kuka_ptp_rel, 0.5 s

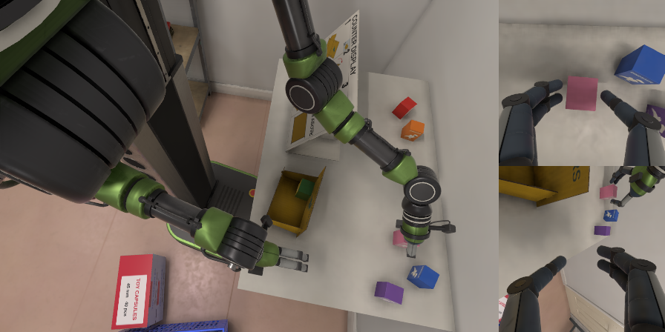R joints 4 -37 132 2 -85 -14, 355 -210 153, 75 14 -64, 63 12 77, 45, tips 0 -32 145, 12 30 147, -12 30 147. L joints -19 24 57 37 -49 89, 673 -12 60, 42 4 -91, 9 -100 0, 56, tips 0 37 145, 12 -36 146, -12 -36 146. Torso joints 739. Base. Camera 255 -287 844, -12 37 -92, 94 35 2

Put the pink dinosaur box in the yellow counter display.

R: GRIP(45.4)
L: PTP_REL {A1 -0.05, A2 0.00, A3 0.02, A4 -0.03, A5 0.01, A6 0.06}
L: GRIP(48.2)
L: SET_thumb({thumb_x 0.0, thumb_y -2.3, thumb_z 0.0})
L: SET_index({index_x 0.0, index_y 1.1, index_z 0.0})
L: SET_middle({middle_x 0.0, middle_y 0.8, middle_z 0.0})
